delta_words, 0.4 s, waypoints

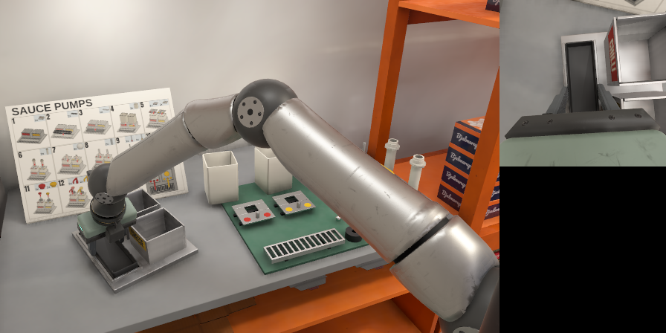R -328 622 773, -27 90 33, 77 0 64, 56. Camera 1458, 0 48 88, 100 1 0

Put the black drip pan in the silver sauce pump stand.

R down 1 tipaway 0 open 10
